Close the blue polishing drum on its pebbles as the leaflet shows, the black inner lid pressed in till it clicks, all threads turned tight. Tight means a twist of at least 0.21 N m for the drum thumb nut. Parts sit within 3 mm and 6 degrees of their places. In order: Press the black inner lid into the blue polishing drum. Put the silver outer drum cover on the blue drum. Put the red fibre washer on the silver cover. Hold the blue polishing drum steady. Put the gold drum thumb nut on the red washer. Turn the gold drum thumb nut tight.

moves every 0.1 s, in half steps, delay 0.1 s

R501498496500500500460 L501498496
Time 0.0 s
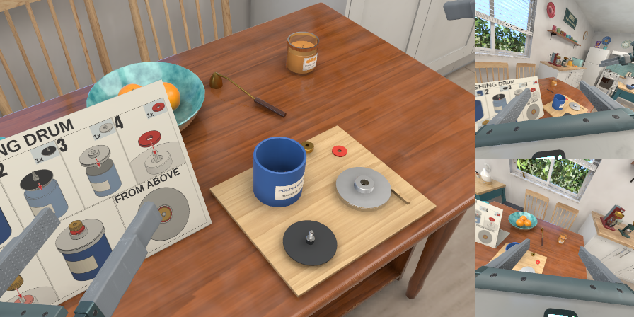C545 R582580419450550570573482565128e687589385 L461598331530509595589463475128e451664224

R496508503500498498460
R487522510498496498460
R473544522495490495460 L500498498
R456568533491486493461
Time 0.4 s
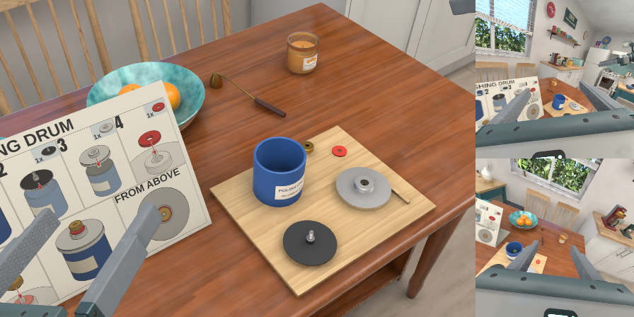C545 R580583421449552568572482567053e688590384 L461598331530509595589463475128e451664224

R440586533489482492500
R429598526488480490500
R421600511488478490500
R417602498488478490500
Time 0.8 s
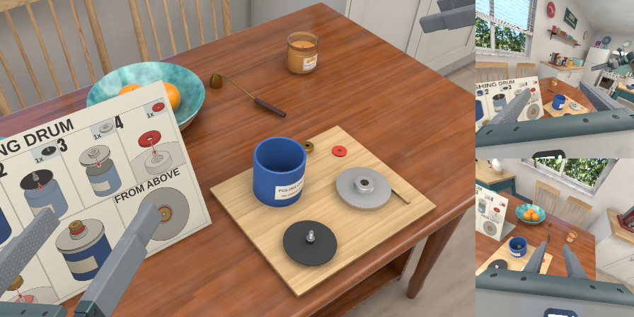C545 R569599427445560559563483576044e685590388 L461598331530509595589463475128e451663224

R415600484488480490500
R416600476488480490500
R414598466488480490500
R415598460486480490500
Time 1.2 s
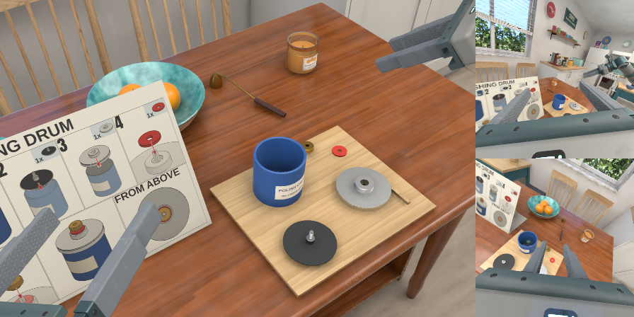C545 R554617424443567547552485584044e675593397 L461598331530509595589463475128e451663224

R419596453488480490500
R422596449488480490500
R425596442488478490500
R428594438488480490500
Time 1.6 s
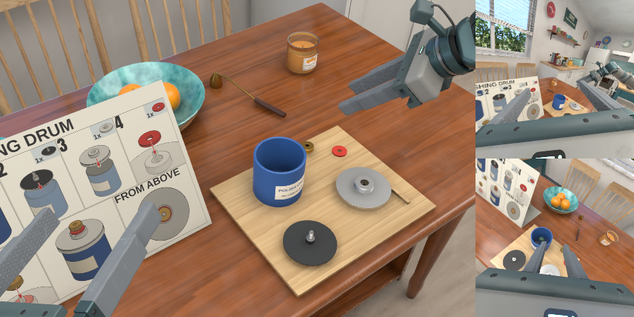C545 R540634416442574535541488591044e661600407 L461598331530509595589463475128e451663224

R433594431488480490500
R437594426488480490500
R445596423488480490500e422550531
R450596420486480490500
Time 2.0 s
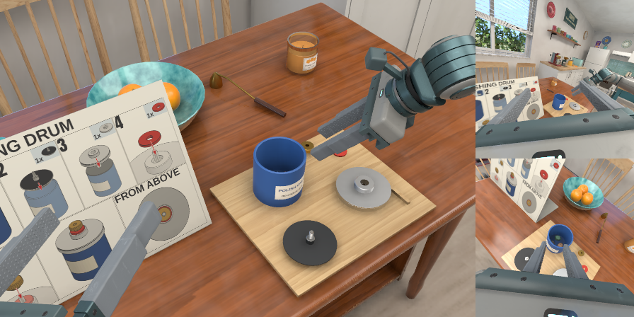C545 R529651404444580523529493596044e647609414 L461598331530509595589463475128e451663224

R466594420488480490500
R483594422489482492500
R500588429491484493500
R512576440493488495500
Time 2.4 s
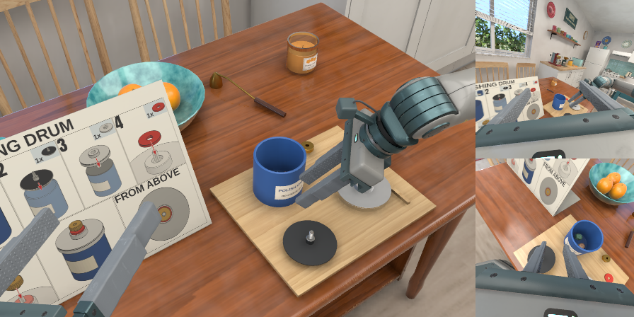C545 R525667391447584512518498598044e639616416 L461598331530509595589463475128e451663224

R516556455495492495500
R514538472
R508520485498498498500
hold
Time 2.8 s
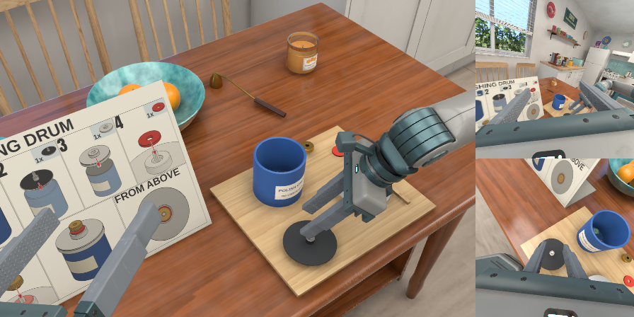C545 R527675386448585508514500599044e639620415 L461598331530509595589463475128e451663224

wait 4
R502496498
hold
hold
hold
R501510496
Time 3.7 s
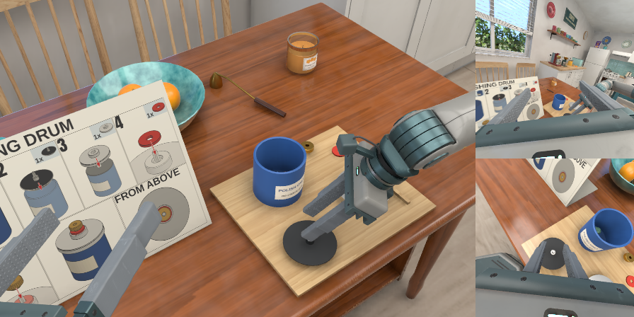C545 R527675385448585507514500599044e640619415 L461598331530509595589463475128e451663224

R501524496
R501540496
R500548498
R500544498
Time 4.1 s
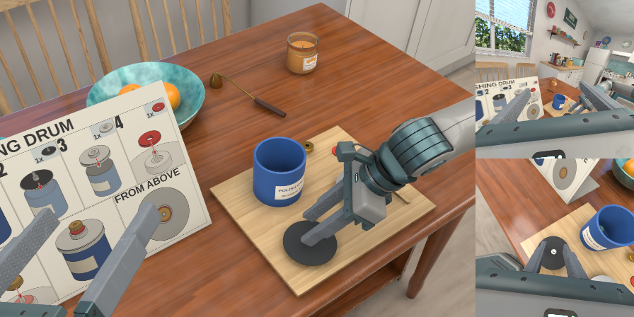C545 R527681385448585507514500599044e640622415 L461598331530509595589463475128e451663224

R500534498
R502518498
hold
R502500498
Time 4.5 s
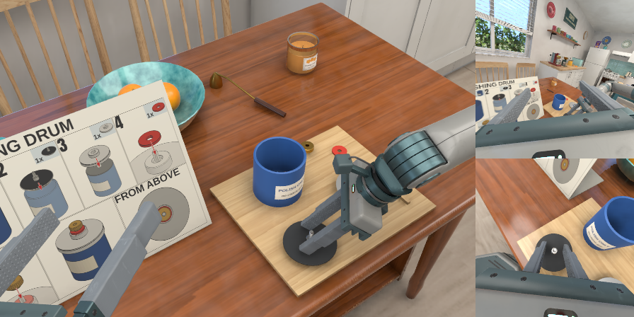C545 R527686385448585507514500599044e640624414 L461598331530509595589463475128e451663224

R502498498500500500460
R500498498500500500460
R500498498500500500471
hold
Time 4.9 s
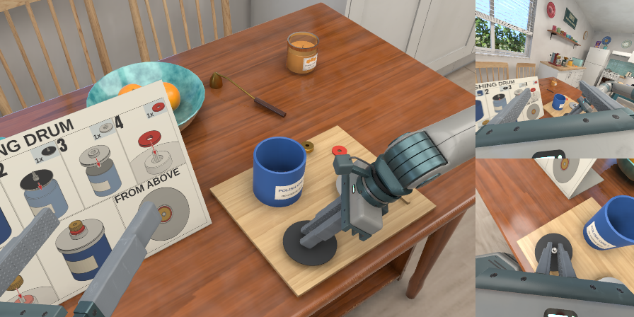C545 R527686385448585507514500599015e640624414 L461598331530509595589463475128e451663224

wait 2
R502480498
R500458500500502500500
R499422504500508500500
R495396511500514502500e481464511
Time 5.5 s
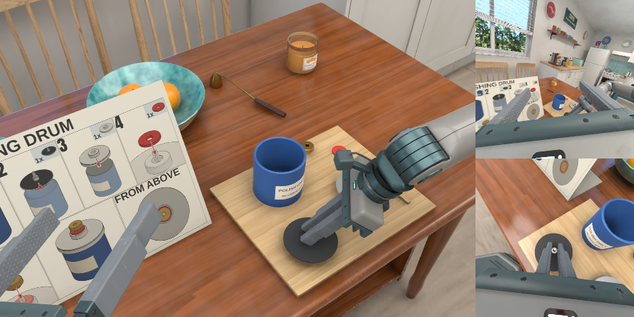C545 R527680385448585508516500599015e640622415 L461598331530509595589463475128e451663224

R493380521502522500500
R489378534502524500500
R480394557500526500500
R471416583500526500500
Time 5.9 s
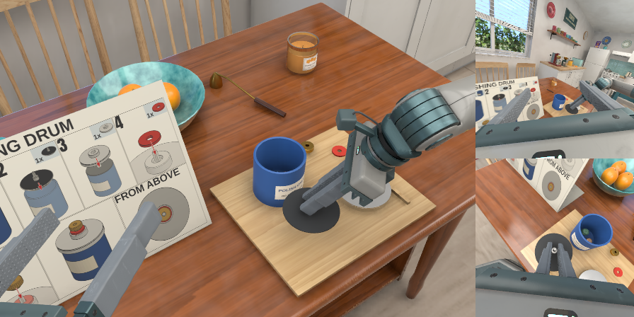C545 R525661391450585515528500596015e635616417 L461598331530509595589463475128e451663224

R462446604500522500500
R458470615502520500500
R458492615502516502500
R463504608502516502500
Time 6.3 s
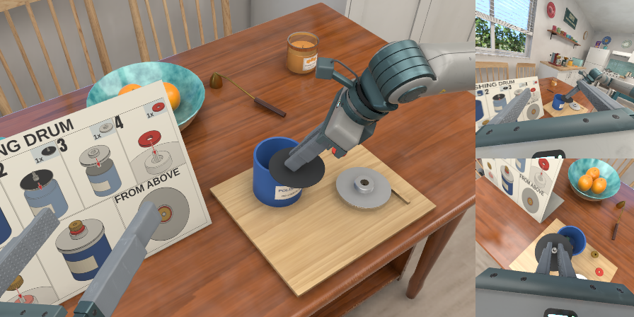C545 R518654410452586521540500592015e630615419 L461598331530509595589463475128e451663224

R471514583502512502500
R481522553502510502500
R491522523
R499518506
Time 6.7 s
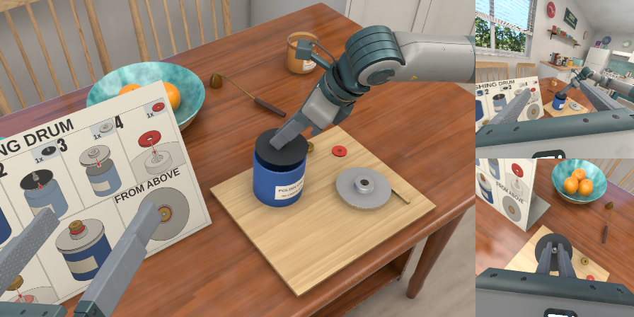C545 R514658421453585524546500589015e628617419 L461598331530509595589463475128e451663224

R500508500
hold
hold
hold
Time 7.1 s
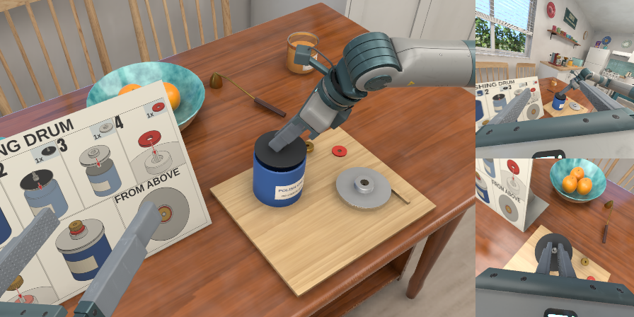C545 R514659422453585524546500589015e628617419 L461598331530509595589463475128e451663224

R501506496
R499514496
R501522496e496504499
R500526498e500502500
R502528498e498506498
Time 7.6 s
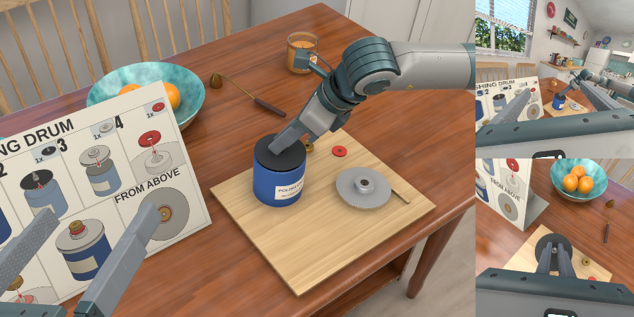C545 R514662421453585524546500589015e629618418 L461598331530509595589463475128e451663224

R500528498500500500500e498512498
R502530498e498512498
R501526496
R501518496
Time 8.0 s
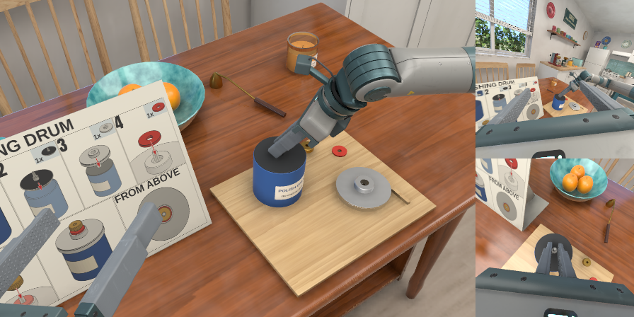C545 R514663422452584526546500589015e630618418 L461597331530509595589463475128e451663224

R501506496
R501494496
R501486496
R501484496
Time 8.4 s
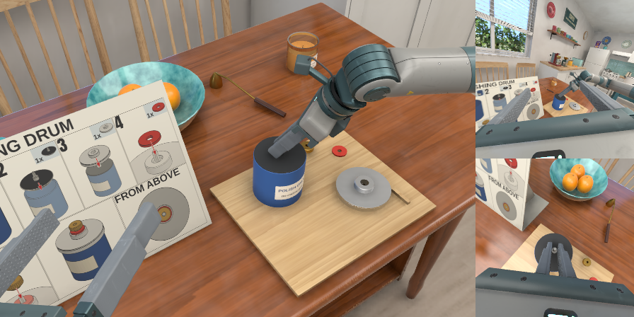C545 R514663422453585525546500589015e629618418 L460598331530509595589463475128e451664224

hold
hold
hold
hold
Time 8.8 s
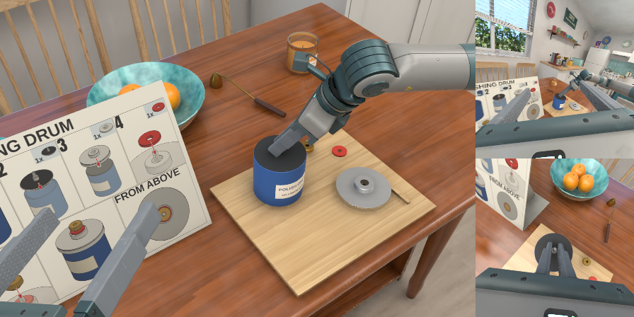C545 R514662421454585524546500589015e629618418 L461598331530509595589463475128e451663224

R500500498
R500508498500500500540
R500508498500500500540
R502506498500500500527
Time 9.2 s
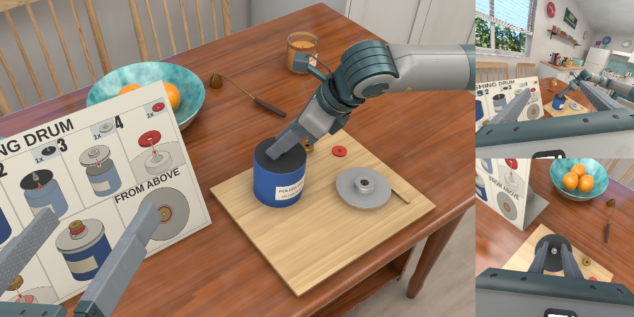C545 R514663422453585524546500589055e629618418 L461598331530509595589463475128e451663224

hold
hold
hold
R501480496
R504462497500502500500
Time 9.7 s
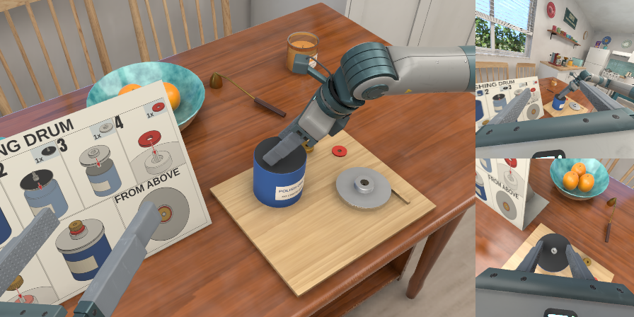C545 R514663422453585524546500589060e629618418 L461598331530509595589463475128e451663224

R524438497500506500500
R550432497500508500500
R584448494500512500500
R608476495500514500500
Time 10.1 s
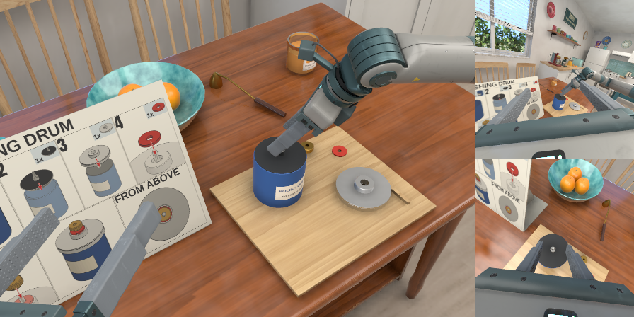C545 R519654421454585526549500587060e634613418 L460598331530509595589463475128e451663224

R620508493500518500500
R620528495500518500500
R612548494500520500500
R604564495500520500500
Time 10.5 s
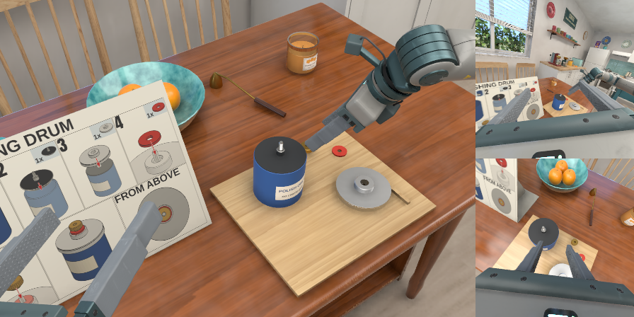C545 R539655421456585531557500582060e654606411 L461598331530509595589463475128e451663224

R596580494500520500500
R586588496500518500500
R564586495500514500500
R542578496500510500500
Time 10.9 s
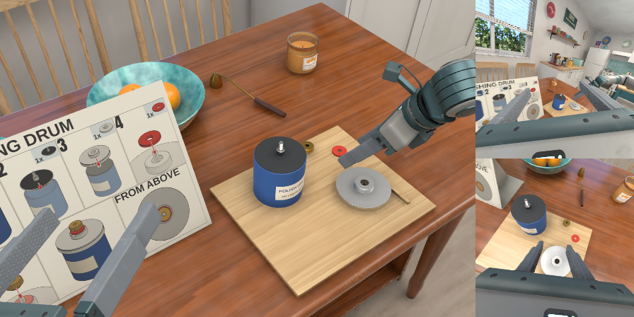C545 R555669421460585535567500575060e666599404 L461598331530509595589463475128e451663224

R522556497500506500500
R510536499
R504516497
hold
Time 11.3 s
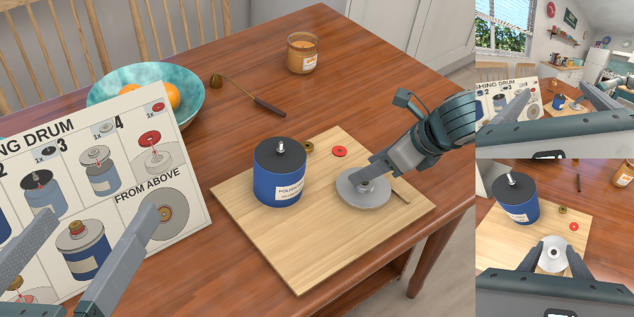C545 R559679421461585537569500572060e667599404 L461598331530509595589463475128e451663224

hold
hold
R500512498
R502524498
R502532498
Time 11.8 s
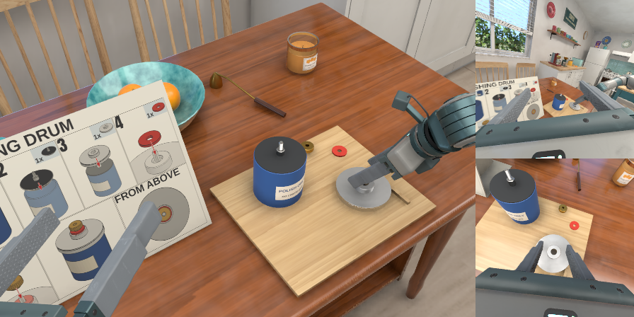C545 R559680420461585537569500572060e666600404 L461598331530509595589463475128e451663224

R502528498
R500516498
hold
R501500496
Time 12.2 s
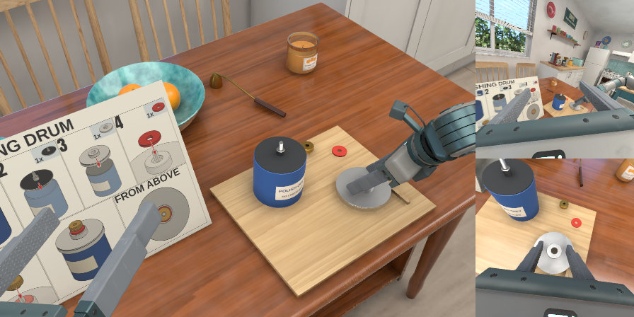C545 R559685421461585537569500572060e665601405 L461598331530509595589463475128e451663224

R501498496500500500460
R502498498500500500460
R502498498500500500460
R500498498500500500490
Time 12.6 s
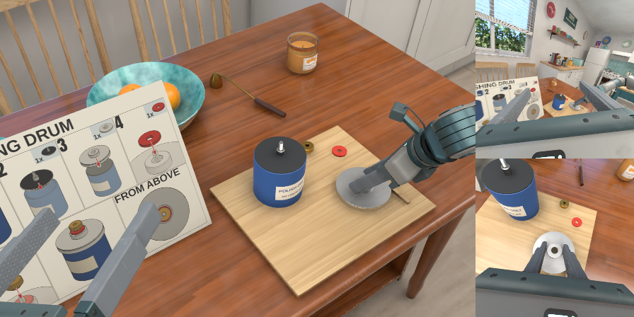C545 R559685420461585537569500572038e665601405 L461598331530509595589463475128e451663224

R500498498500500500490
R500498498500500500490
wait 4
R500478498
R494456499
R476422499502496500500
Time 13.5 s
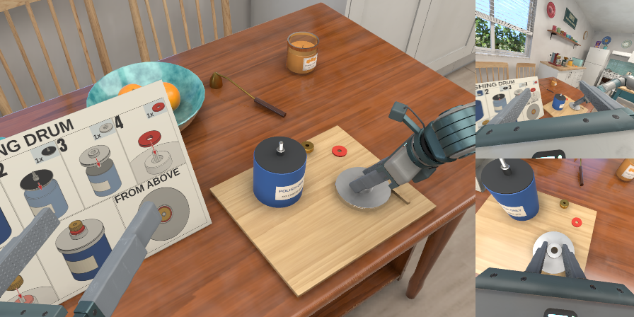C545 R559684420461585537569500572038e666600405 L461598331530509595589463475128e451663224

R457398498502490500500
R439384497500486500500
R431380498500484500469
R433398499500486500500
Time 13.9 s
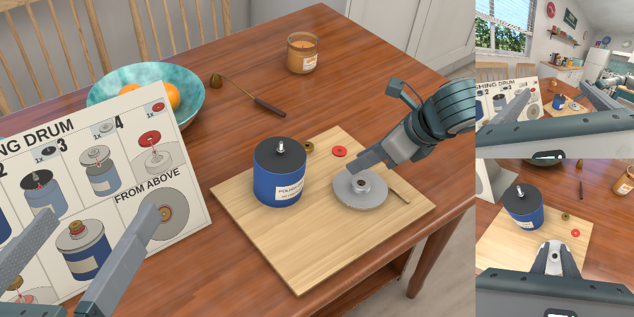C545 R552668420460585535565500576028e662602407 L461598331530509595589463475128e451663224

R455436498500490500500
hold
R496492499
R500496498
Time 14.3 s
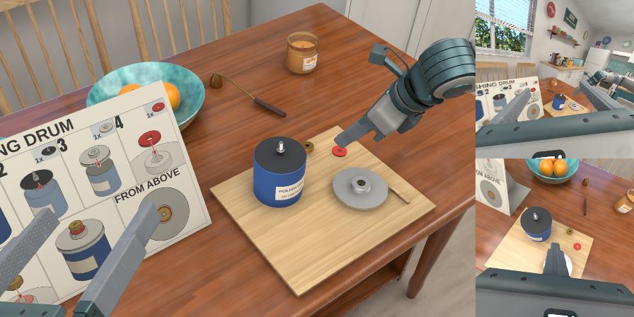C545 R544657421458585532561500579000e657605410 L461598331530509595589463475128e451663224

hold
R500498498500500500540
R508508497500502500540
R518522497500504500540
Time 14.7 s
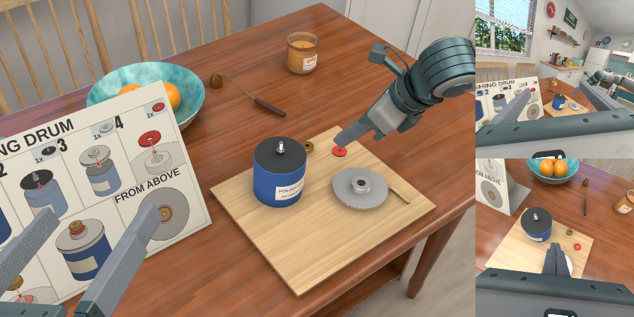C545 R544657421458585532561500579031e657605410 L461598331530509595589463475128e451663224

R534548495500506500520
R548572497500510500500
R556588496500512500500
R556590496502512500500
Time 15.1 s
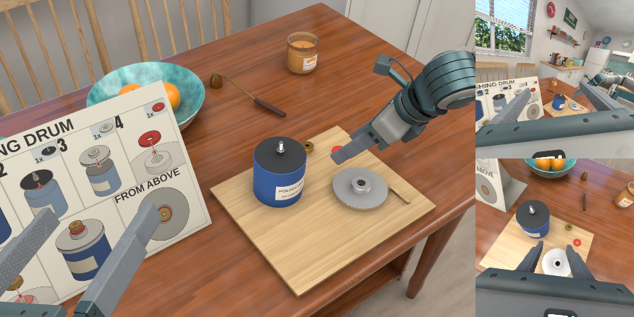C545 R550666421459585534564500577060e662602407 L461598331530509595589463475128e451663224

R544574496502508500500
R528552496
R514528496500502500500
hold
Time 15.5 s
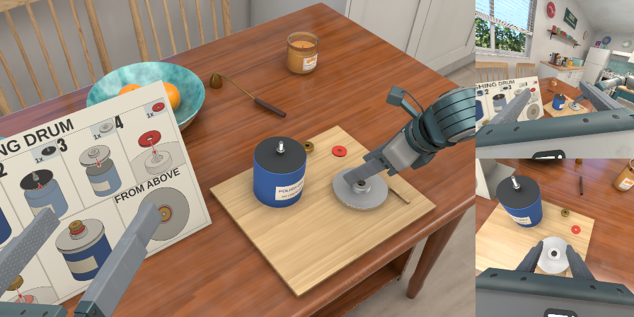C545 R557679420461585536568500574060e665600405 L461598331530509595589463475128e451663224

hold
hold
R502500498
R502510500
R502522498
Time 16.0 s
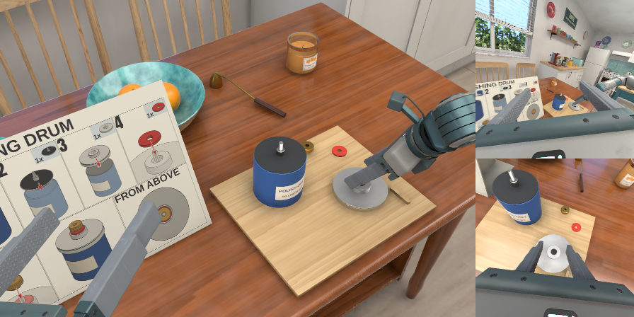C545 R557680420461585536568500573060e665601405 L461598331530509595589463475128e451663224

R502530498
R502528498
R502518498
hold
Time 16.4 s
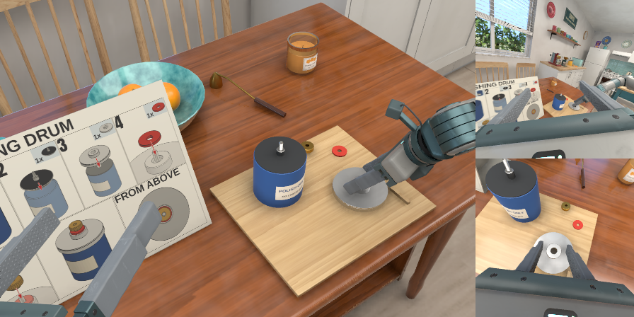C545 R558685420461585536568500573060e664602405 L461598331530509595589463475128e451663224

hold
R499498496500500500460
R500498498500500500460
R500496498500500500460
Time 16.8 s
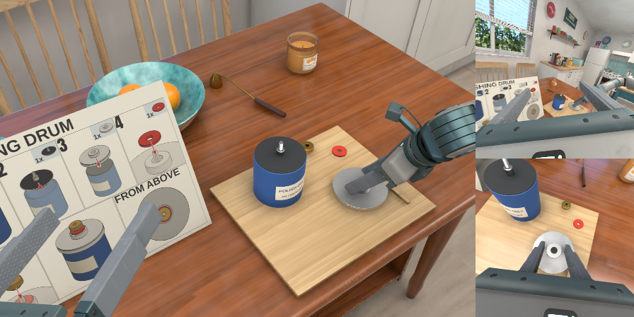C545 R557685420461585536568500573038e664602406 L461598331530509595589463475128e451663224

R502498498500502500490
R500496498500500500490
R502496498500500500490
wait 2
R500498498
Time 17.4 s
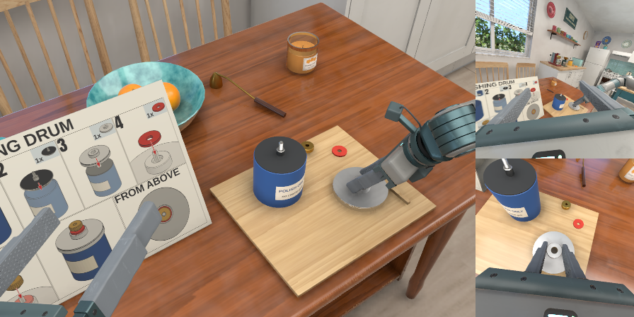C545 R558685420461585536568500573038e664602405 L461598331530509595589463475128e451663224

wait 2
R497478496
R493456497
R478422499500496500500
R459398498500490502500
